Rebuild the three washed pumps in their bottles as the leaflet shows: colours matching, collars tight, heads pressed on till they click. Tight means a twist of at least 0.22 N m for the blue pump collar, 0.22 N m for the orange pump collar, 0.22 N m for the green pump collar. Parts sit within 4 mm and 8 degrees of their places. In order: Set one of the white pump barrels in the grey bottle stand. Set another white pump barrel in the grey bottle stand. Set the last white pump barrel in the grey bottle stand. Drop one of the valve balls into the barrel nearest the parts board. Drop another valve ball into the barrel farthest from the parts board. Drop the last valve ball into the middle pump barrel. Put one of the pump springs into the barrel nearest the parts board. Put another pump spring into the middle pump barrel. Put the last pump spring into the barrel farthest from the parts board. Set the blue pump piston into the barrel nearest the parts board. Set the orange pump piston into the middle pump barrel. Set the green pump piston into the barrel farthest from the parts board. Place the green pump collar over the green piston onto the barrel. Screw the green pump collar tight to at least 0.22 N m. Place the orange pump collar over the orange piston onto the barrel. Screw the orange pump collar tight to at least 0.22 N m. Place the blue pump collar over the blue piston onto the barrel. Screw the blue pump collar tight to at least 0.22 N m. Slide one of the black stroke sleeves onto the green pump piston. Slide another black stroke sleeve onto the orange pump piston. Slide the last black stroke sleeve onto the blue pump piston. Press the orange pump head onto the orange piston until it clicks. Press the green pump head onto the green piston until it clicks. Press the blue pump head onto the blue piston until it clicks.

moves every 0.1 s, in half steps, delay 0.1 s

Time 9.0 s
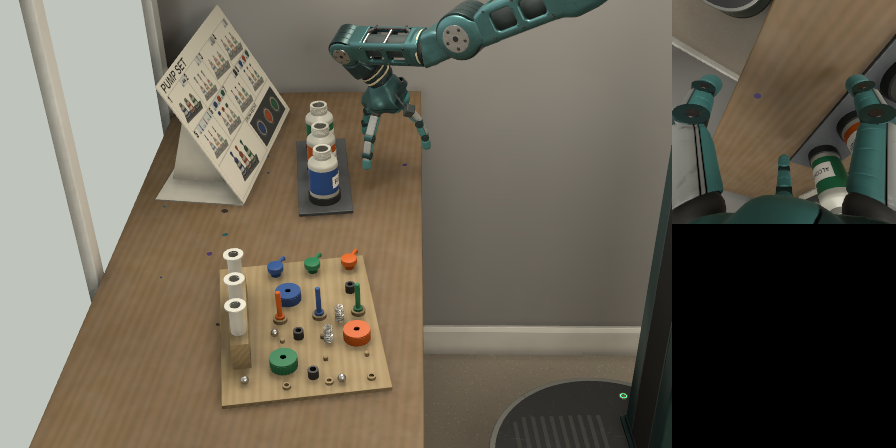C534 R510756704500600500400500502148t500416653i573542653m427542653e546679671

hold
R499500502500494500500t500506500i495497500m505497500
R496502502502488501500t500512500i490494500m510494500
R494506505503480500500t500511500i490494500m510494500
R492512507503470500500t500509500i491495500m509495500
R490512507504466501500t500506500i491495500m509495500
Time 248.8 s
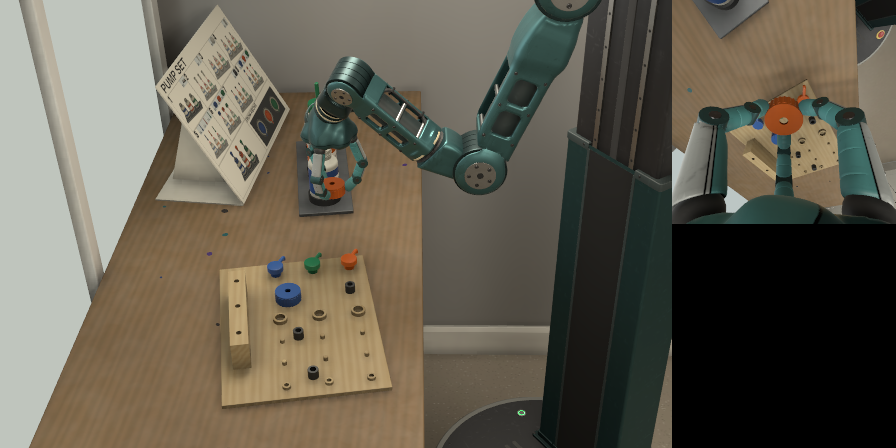C534 R481730634500600499557499418040t500471652i524514652m476514652e542712614

R487462598502500501500i486490493
R488460600502498501500i486490493
R488460600i486490493
R488462600502498501500i486490494
R488462600502498501500i486490494
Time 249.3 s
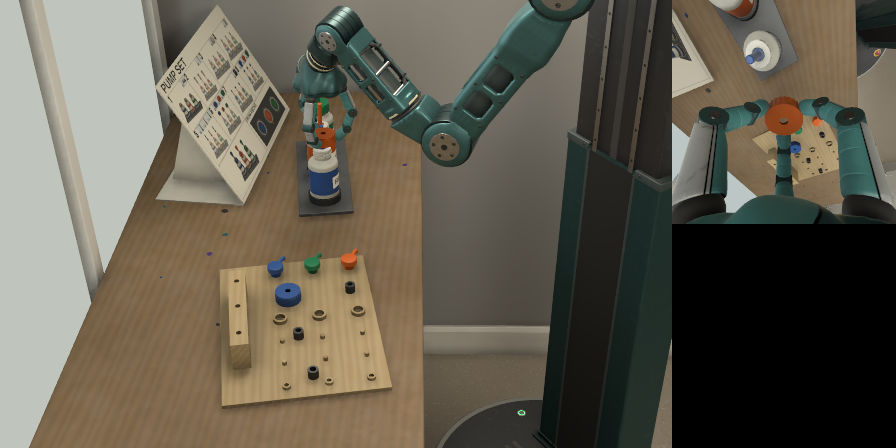C534 R478721659500600500558499418040t500471652i524514652m476514652e534706625

R488464600500498500500i486490494
R486466599500498500500i486490493
R488474593502498501500i486490493m513491494
R492492571502498501500i486490493m513491494
R495508544502498501500i486490494m513491494
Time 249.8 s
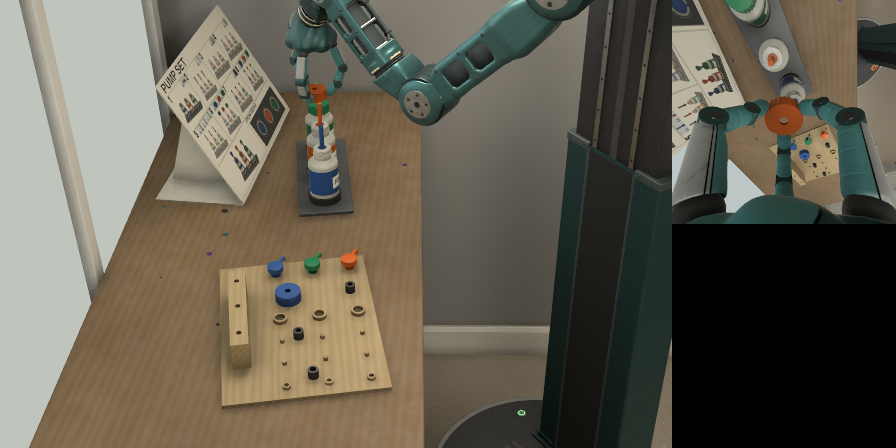C534 R474711689500600499559499420040t500471652i524514652m476514652e527694645

R497510520i486490494m513491494
R498506509i486490494m513491494
R500502503i486489493m513491494
Ri486489493m513491494
Ri486489493m513491494
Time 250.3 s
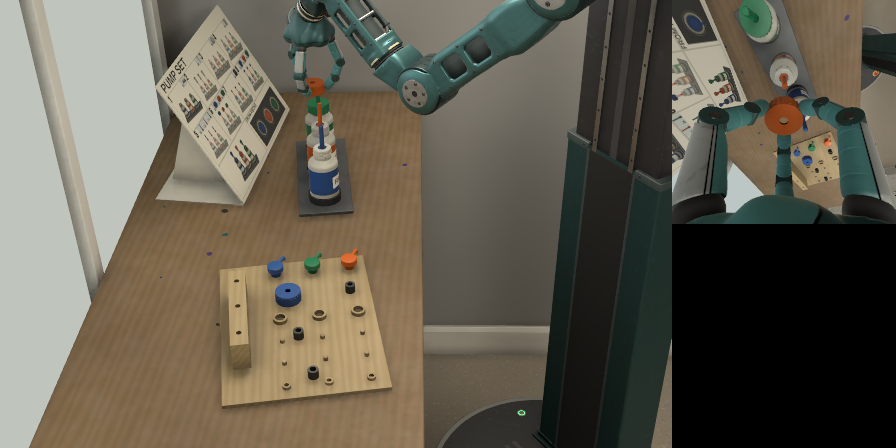C534 R474713693500600500560500420040t500471652i525514652m476514652e527693646

R500500500i486489493m513491494
Ri486489493m513491494
Ri486489493m513491494
Ri486489493m513491494
Ri486489493m513491494
Ri486489493m513491494
Ri486489493m513491494
R502502501i486489493m513491494
R504512508i486489493m513491494
R509526514i486489493m513491494
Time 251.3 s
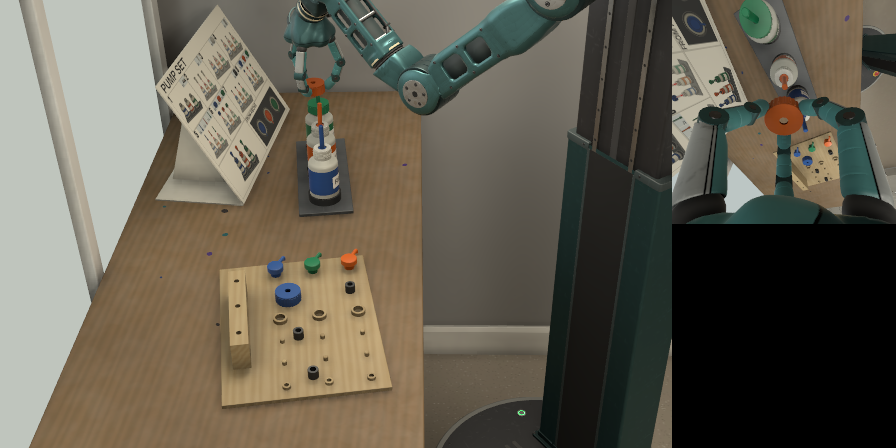C534 R474714694500600500560500420040t500471652i524514652m476514652e528693646

R510538520i487489493m513491494
R510544520i487489493m513491494
R508542513i487489493m513491494
R502534504i487489494m513491494
R500528500i487489494m513491494
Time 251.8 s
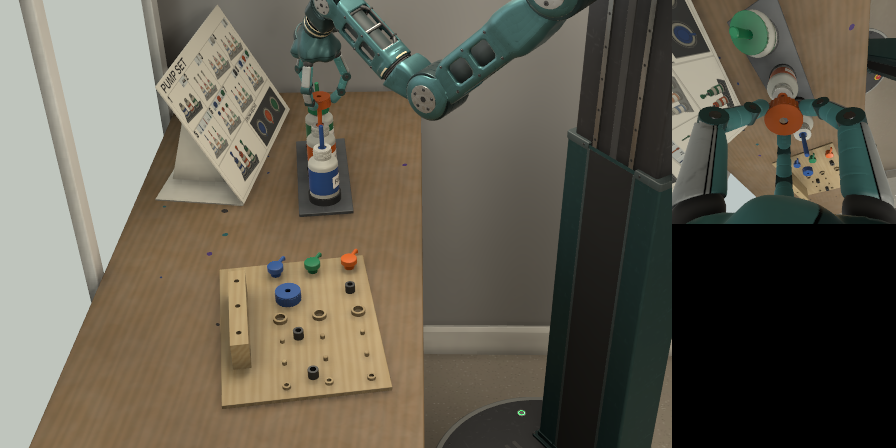C534 R476725698500600500560500420040t500471652i525514652m476514652e532697646

R500526497i487489494m513491494
R501518498i487489494m513491494
Ri487489494m513491494
Ri487488494m513491494
Ri487488494m513491494
R500502500i487488494m513491494
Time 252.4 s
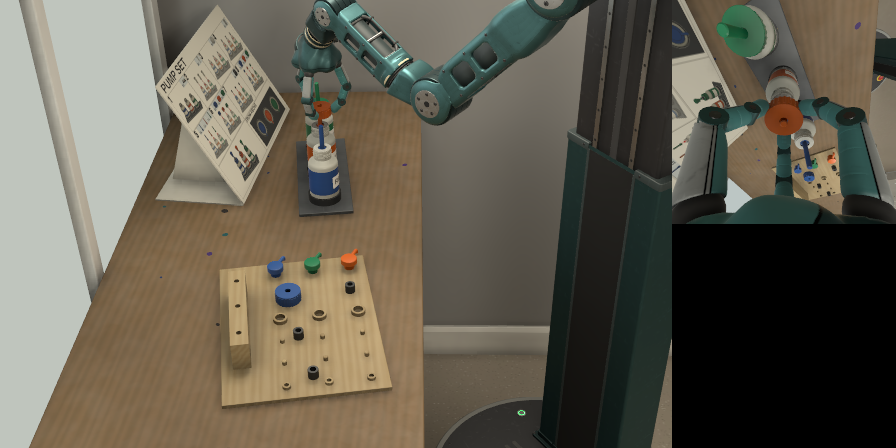C534 R476729698500600500560500420040t500471652i525514652m476514652e533698645

R498516499i487488494m513491494
R497532500t500512495i487488494m513491494
R499534502i487488494m513491494
R500528500i487488494m513491494
R500520500t500511496i487488494m513491494
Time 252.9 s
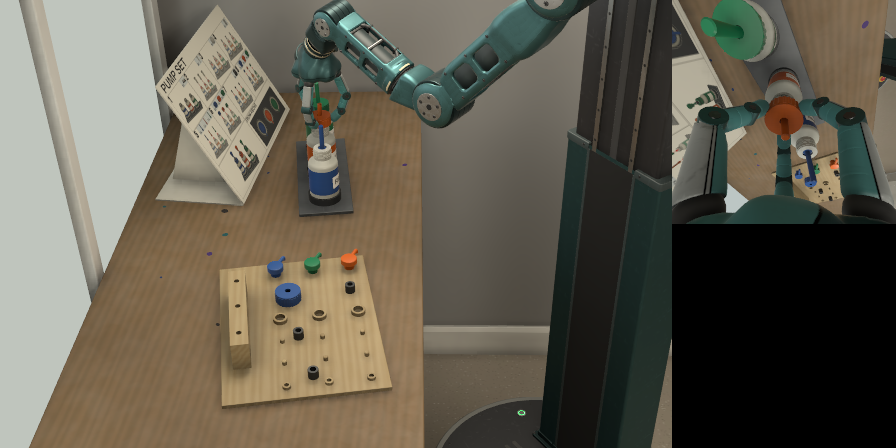C534 R476736698500600500560500420040t500472651i525514652m476514652e534699643

R500512500i487488494m513491494
R500506500i487488494m513491494
Ri487488494m512491494
Ri487488494m512491495
Ri487488494m512491495
Rt500509497i490491496m509493496
R500504500500502500500t500503499i497497499m503498499
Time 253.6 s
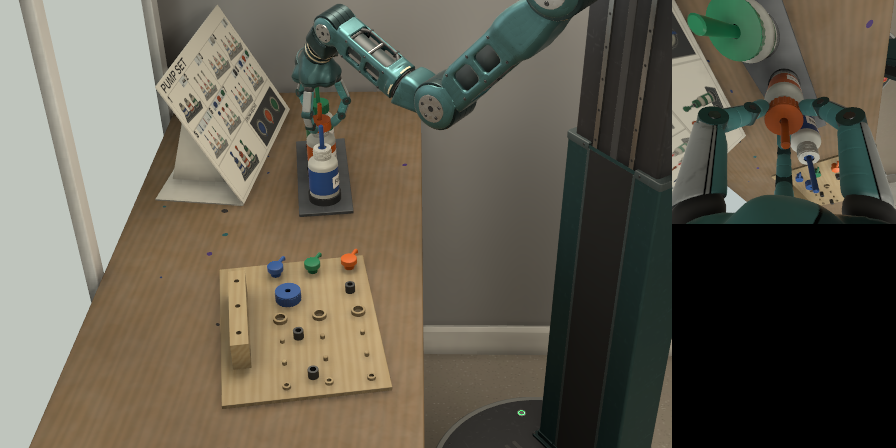C534 R476737698500600500560500420040t500471652i525514652m476514652e534700643

R500504500500512500500t500501500i499500500m501500500
R501504498498552499500t500501500
R501504498498592499500t500501500
R500504500498610499500
R498504499500614500500
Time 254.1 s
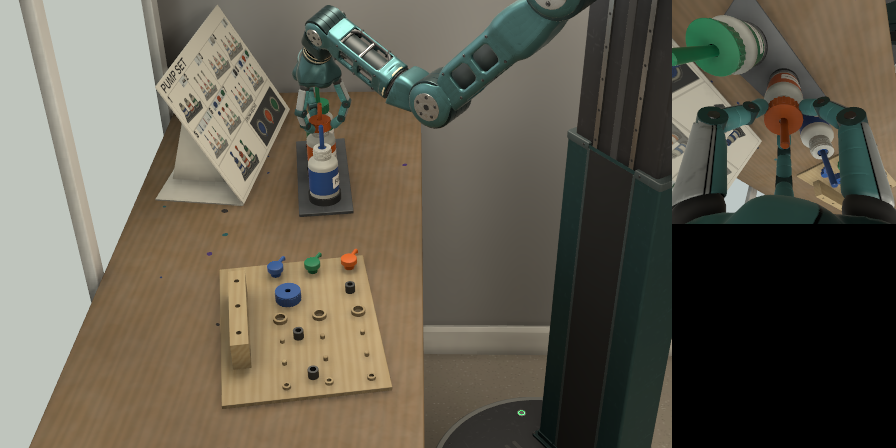C534 R476737698500600500517500401042t500470652i525515652m475514652e528696643

R500502497501616498500t500502499
R500502500500614497500t500499499i501501499m499501499
R500502500500608497500
R500500500501600498500i502501500m498501500
R502498501503542500500
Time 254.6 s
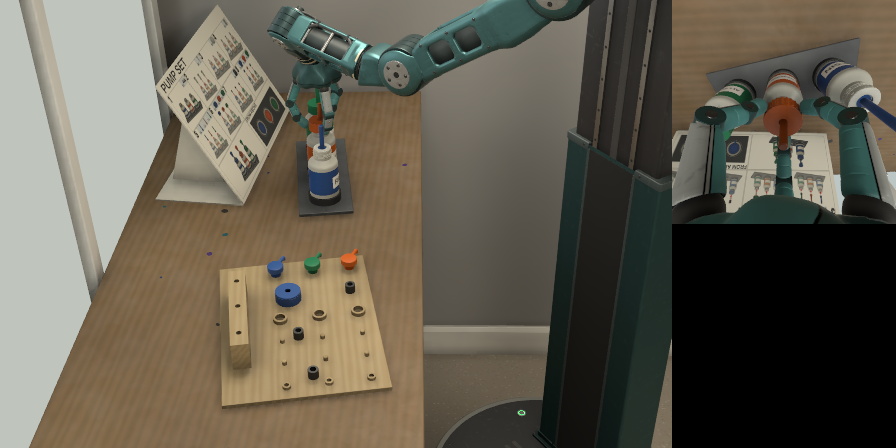C534 R476738698500600500423500436045t500468651i526515651m474515651e515677650

R503498500502464501500
R502502497502416501500
R502502497503398502500m499501500
R501502498503390502500t500499500i501501500
R502502501502386504500t500499501
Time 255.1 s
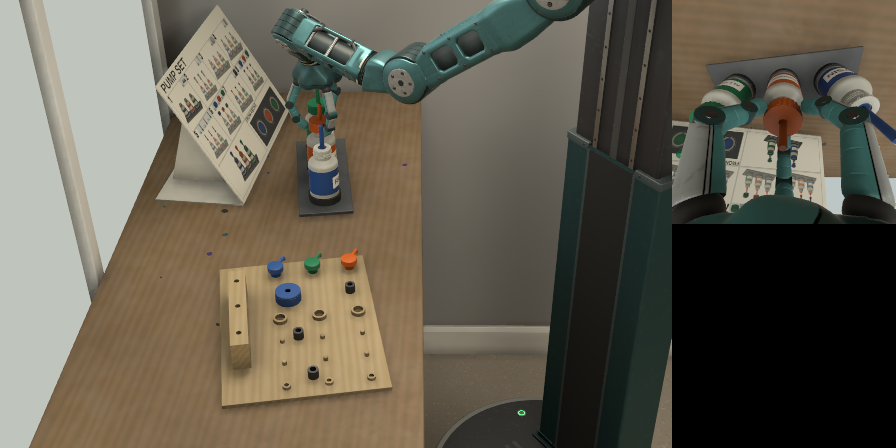C534 R476738698498600501463500407046t500468651i527516652m473516652e525693643

R502502501500386503500
R504502501500384503500
R502500501502398504500t500502501i498499501m502499501
R502500501500440503500t500505498i493496498m506496498
R502502501499494502500t500501500i500500501m499500500
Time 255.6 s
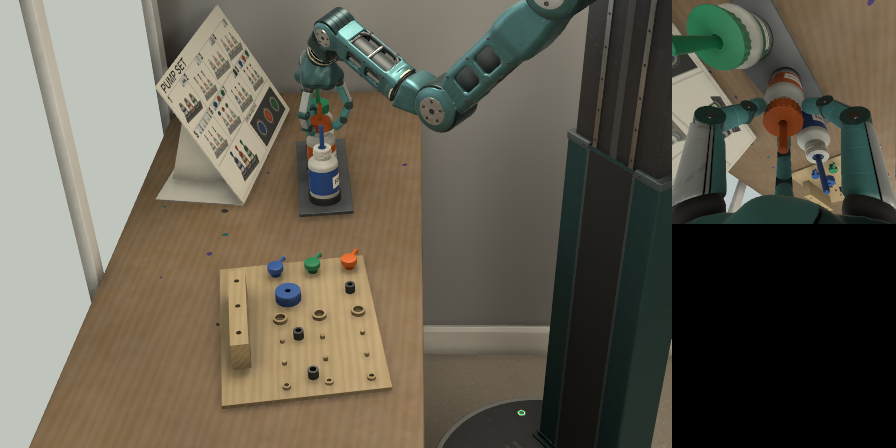C534 R476738698495600499553502416048t500468652i528516652m473516652e535701643

R501502498500554500500t500503499i497498499m503498499
R500500497500596500500t500508498i491495497m510494497
R498500499500612500500t500516494i482489491m519489492
R498500499500616500500t500519493i479488490m521488490
R500498500501616498500t500516494i483490492m517490492
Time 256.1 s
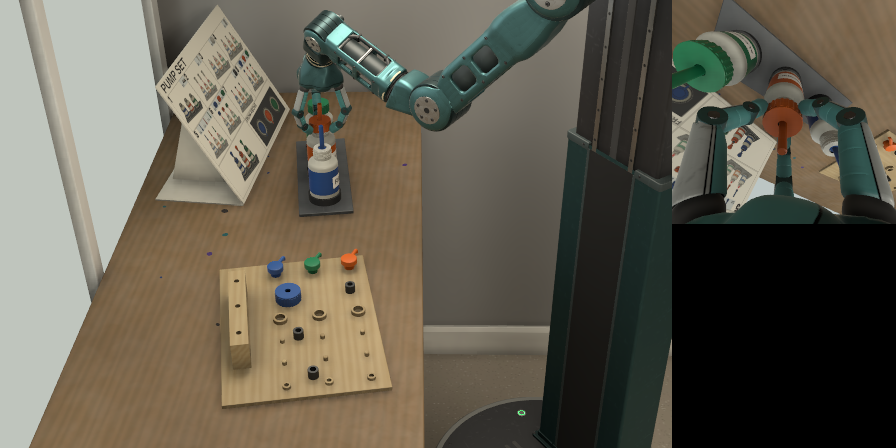C534 R476738698495600502494501400040t500471652i524514651m476514651e528696642

R500498500501614498500t500510497i489494496m511494496
R500498500500612500500t500502499i498499499m503498499
R500498500500590500500t500499500i501500500m499500500
R502498501500510500500t500499500i501501500m499501500
R503498500498430499500t500498500i501501500m499501500
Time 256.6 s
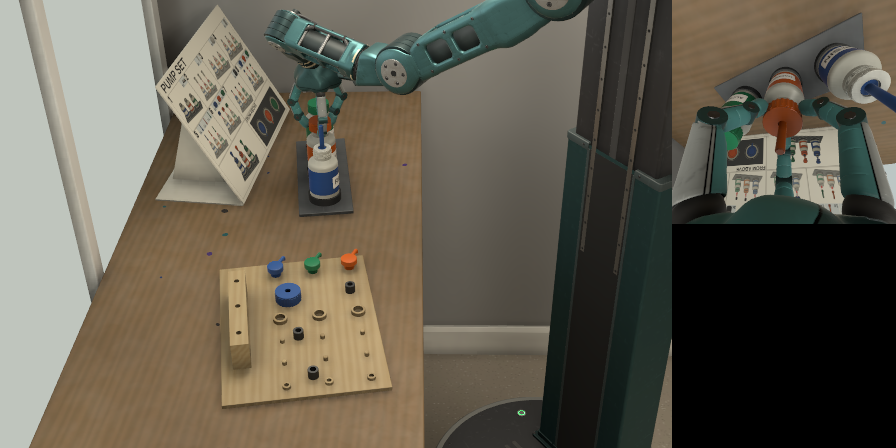C534 R475738698499600505417502444043t500469652i525515652m475515652e517683647

R504500498500394500500
R503500500500388500500
R503500500500386500500t500501500
R502500501500386500500t500501500
R502502501500388500500i501500500
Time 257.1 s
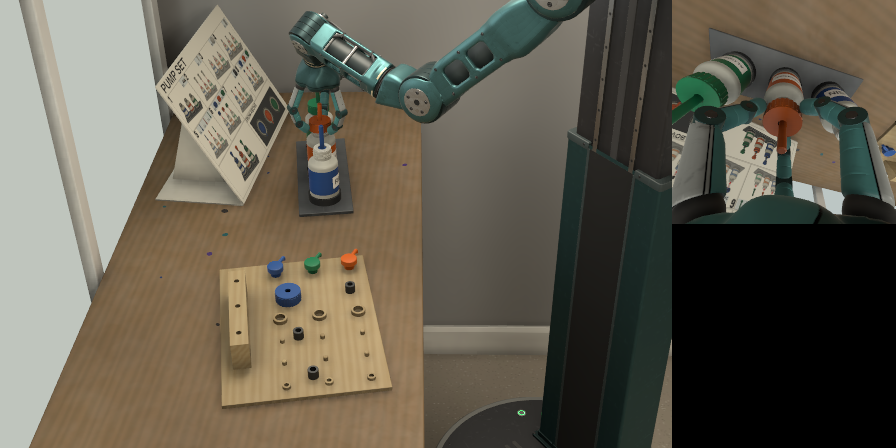C534 R476738698496600502492501400045t500468652i526515652m474515652e529697642

R500502500502394501500t500502501i500500501m500500501
R500500500500432503500t500505499i495497499m506497499
R502500501499482502500t500515495i482489493m518489493
R500500500500542500500t500522490i473484485m527484485
R500500497500590500500t500516494i481489491m520488490
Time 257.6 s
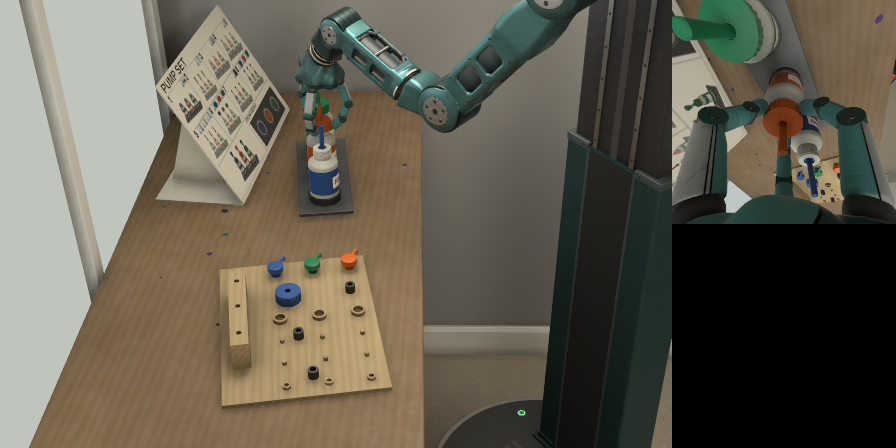C534 R476738698495600498555501417040t500471652i524514651m476514652e535701642

R500498497500612500500t500511496i487493495m514492494
R498498499500616500500t500508498i492495497m510494496
R498498499501616498500t500506498i494496498m507496497
R498498499501614498500t500504499i496498499m505497498
R498498499500614500500t500502499i498499499m502499499
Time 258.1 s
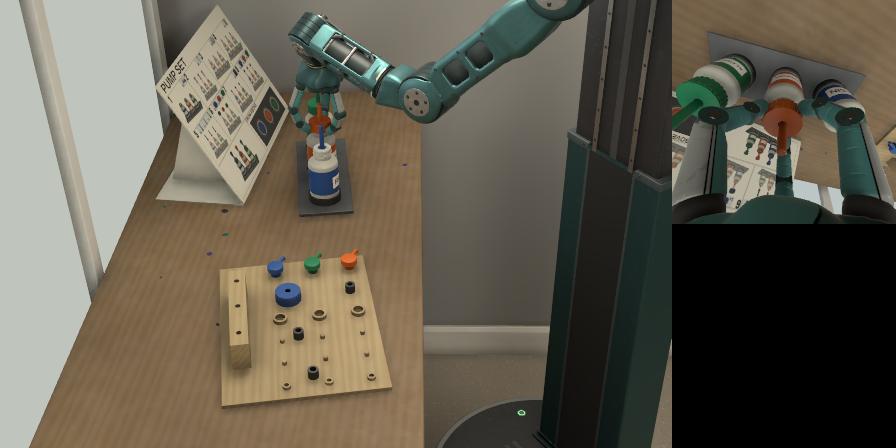C534 R476738698496600504456502410041t500470652i524514652m475514652e522690644

R500498500500600500500t500500499i500500499m501500500
R502498501500526497500t500499500i501500500m499500500
R502498501498442499500t500498500i501501500m499501500
R501500498499400502500i501501500
R504500498502388501500
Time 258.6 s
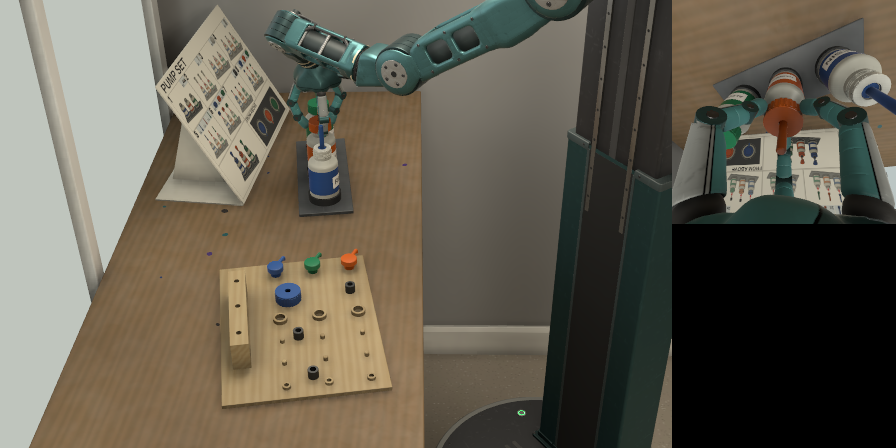C534 R475738698498600504430501428044t500468652i526515652m474515652e519686646

R503500500502386501500
R502502501500386500500
R500502503500386500500i501501500m498501500
R500500503500390500500t500501500i500500501m501500500
R502500501502424501500i498499500m503499500
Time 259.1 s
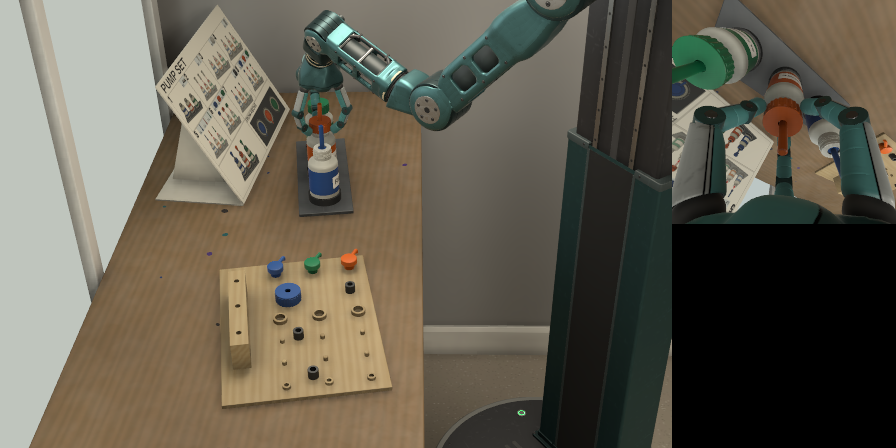C534 R476739698495600499540501408047t500467652i527516652m473516652e535700642

R503500500502466501500t500510497i487492495m514492495
Rt500520492i475485487m525485487
Rt500524490i472484484m529483483
Rt500516494i480489491m520488490
Rt500511497i487492495m514492494
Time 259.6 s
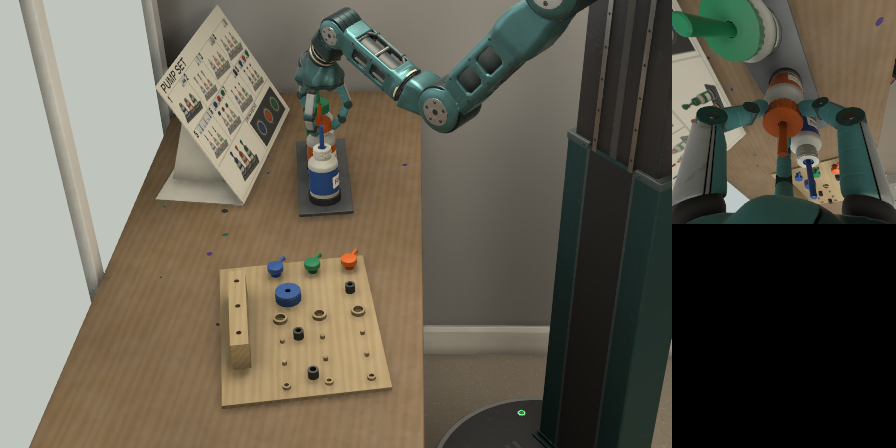C534 R476739698495600499561502421039t500471651i524514651m477513651e536701643

Rt500510497i488493495m513492495
Rt500509497m513493495
R500500500500518500500t500508497i490494496m511494495
R500500500500562500500t500507498i491495497m510494496
R498500499498598499500i492495497m509495496
R498500499500612500500
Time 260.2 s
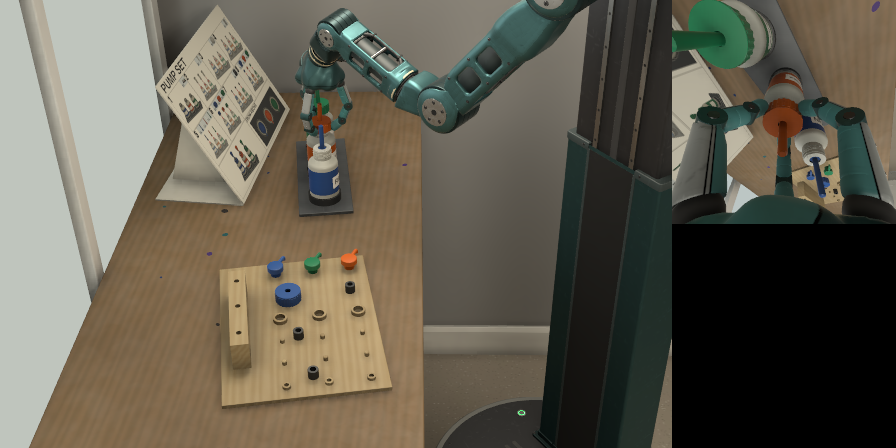C534 R476739698495600500534502406040t500470652i524514651m476514652e533699642

R498500499500616500500t500506498i493496498m508495497
R498500499500616500500
R500500500501614498500t500504499i496498499m505497499
R500498500501612498500t500501500i499499500m501499500
R500498500500582500500t500499500i501500500m499500500
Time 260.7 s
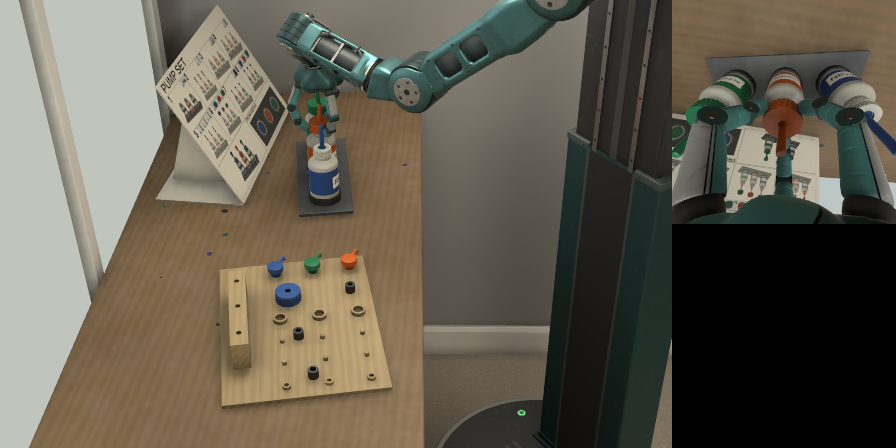C534 R476739698498600505432502426041t500470652i524514652m475514652e518684647

R502500501500500500500t500499500i501501500
R502500501500426500500t500498499i501501499m499501499
R503500500500392500500t500499500
R503498500500386500500
R502500501500386500500
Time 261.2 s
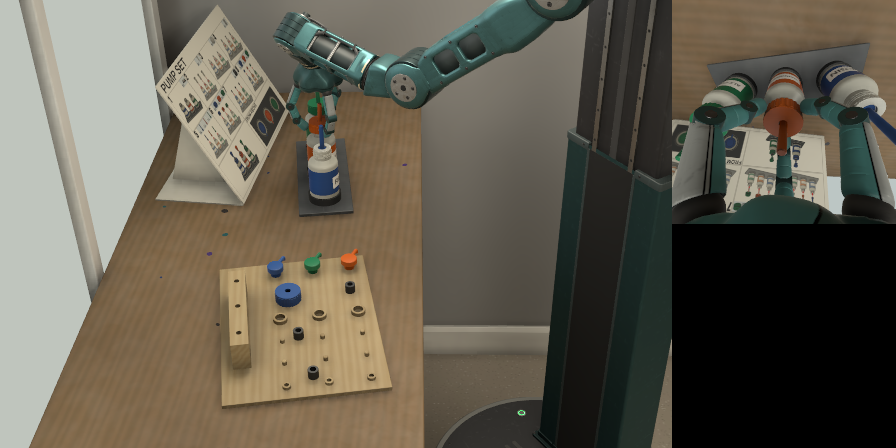C534 R476738698496600503462501407045t500468652i526515651m474515652e526694643

R502502501500388500500
R502502501500388500500i501501501m498501501
R500500503502398501500t500503500i499500501m500500501
R500498503502436501500t500504499i496498499m505497499
R503500500500486500500t500514495i483490493m518490492
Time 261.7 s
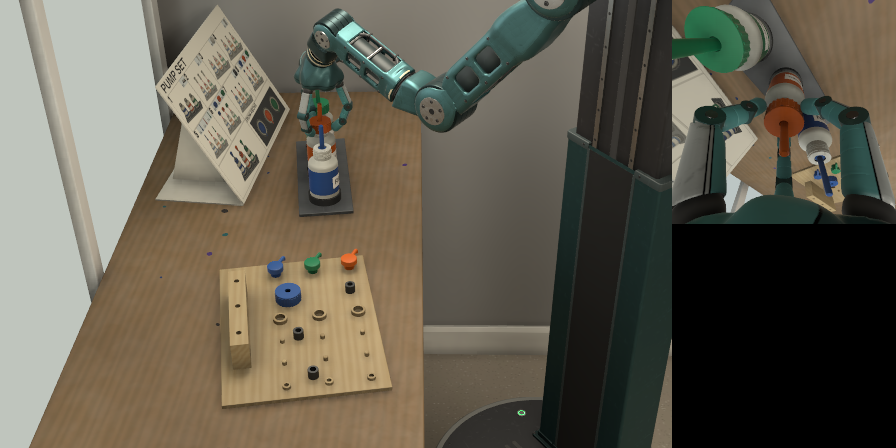C534 R476739699495600499552502415047t500468652i527516652m473516652e535701643

R501500498499548502500t500523490i472484485m529483484
R500500497500594500500t500515495i481489492m520489491
R500500497500612500500t500511496i486492494m516491493
R498498499500616500500i487493495m515491494
R498498499500616500500t500509497i488493496m513492495
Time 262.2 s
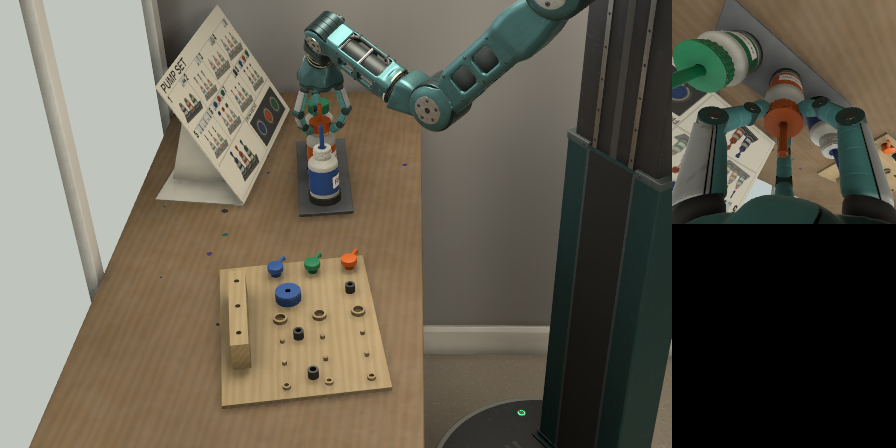C534 R476739698495600502496501400040t500472651i524514651m476514651e528696642

R498500499501614498500t500506498i492495497m509494497
R497498500500612497500t500502499i497498499m503498499
R497498500498598499500t500499500i500500499m499500500
R500498500500524500500t500499500i501500500
R500500500500440500500t500499500i501501500m499501500
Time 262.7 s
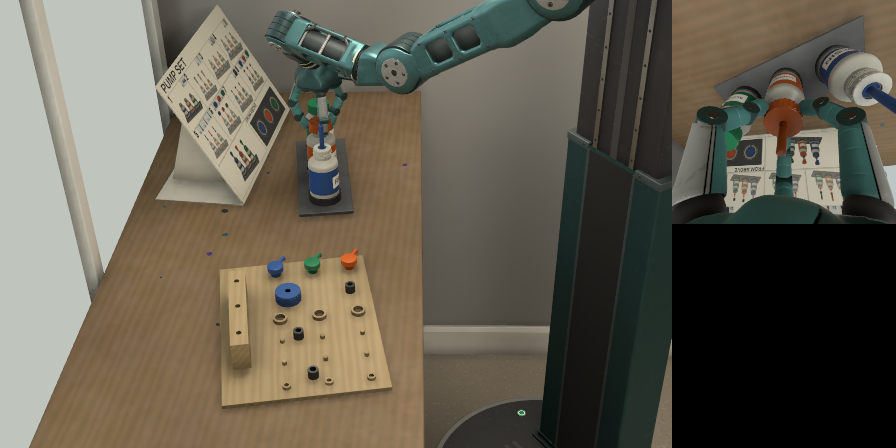C534 R476738698499600505417502445043t500470652i526515652m475515652e517682648

R501500498498398499500
R503500500500388500500
R503500500500386500500
R504502501500386500500
R502502501500386500500
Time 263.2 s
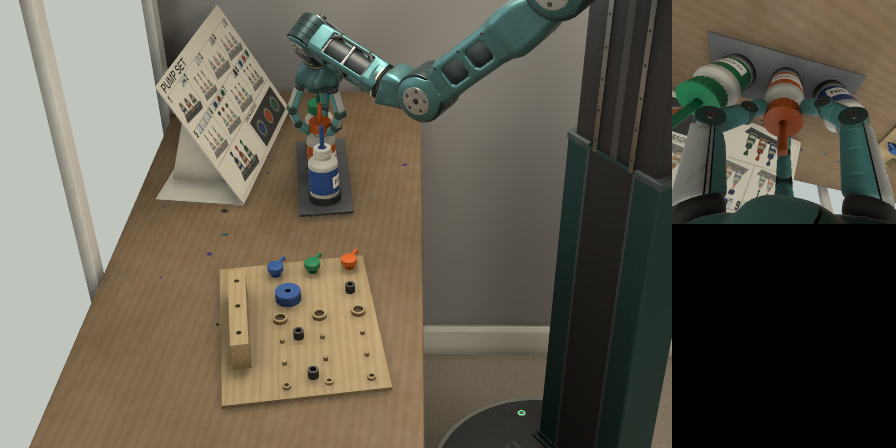C534 R476739698496600502487501401045t500469652i527515652m474515652e528696642

R502500501500390500500t500500501i500500501
R502500501502424501500t500502500i497498499m504498499
Rt500513496i483490493m517490493
R501500498500530500500t500522491i472484485m528484485
R500500500498584499500i475485486
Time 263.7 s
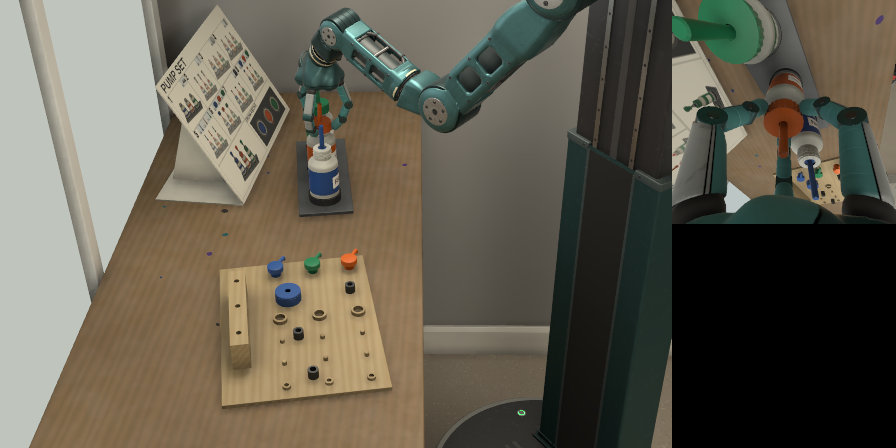C534 R476739698495600499560502420041t500471652i525514651m475514652e536701643

R498500499500610500500t500516493i480489490m521488489
R498498499502614501500t500512495i485491493m517490492
R498498499500616500500t500509496i488493495m514492494
R497498500500616500500t500508497i490494496m511493495
R497498500501612498500t500504499i496498498m505497498
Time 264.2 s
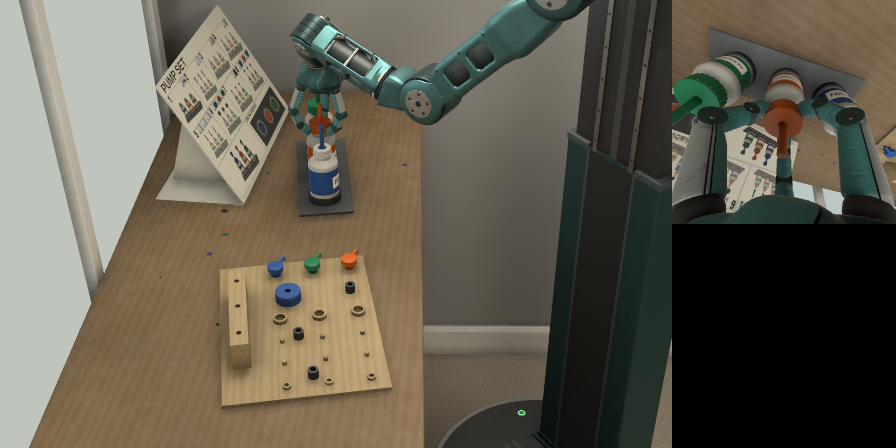C534 R476739698496600503459501409040t500471651i524514651m476514651e523691644

R497498500501606498500t500501500i499500500m499500500
R500498500500550497500t500499500i501500500
R500498500498466499500t500499500m499501500
R500500500499412502500t500499500
R503500500500392500500
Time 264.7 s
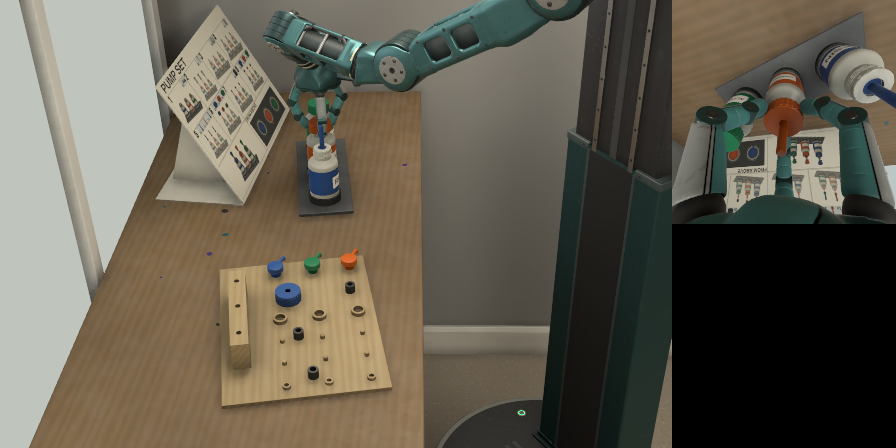C534 R475739698498600504432502426044t500469652i526515652m474515652e521688645

R504500501500388500500
R504500501500386500500
R502502501500386500500
R502502501500386500500
R502500501500408500500t500502500i498499500m502499500
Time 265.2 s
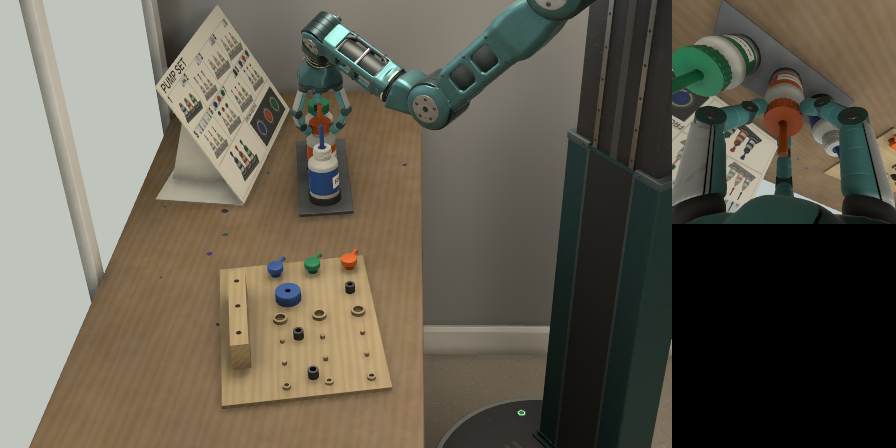C534 R476739698495600500522501402044t500469652i526515651m474515652e532699642

R500498503502450501500t500512496i485491494m515491494
R500500500500504500500t500521491i474485486m526485486
R501502498500564500500t500522491i473484485m528484485
R498500499500602500500t500517493i478487489m523487488
R498500499500614500500t500515494i481489491m520488490
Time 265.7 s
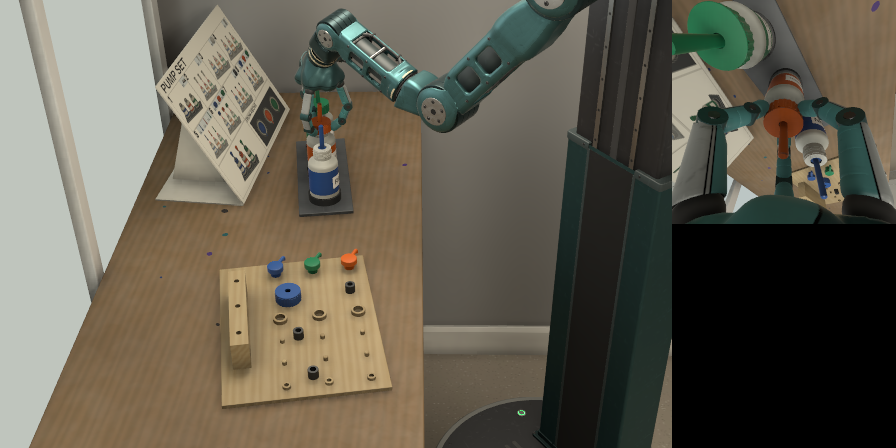C534 R476739698495600500532502405039t500472651i523514651m476514651e533699642

R498500499500616500500t500513495i483490493m518490492
R498500499501616498500t500511496i485491494m516491493
R497500500501614498500t500507498i491495497m509495497
R497500500500610500500t500501500i499499500m501499500
R500498500500580500500t500499500i500500499m499500500
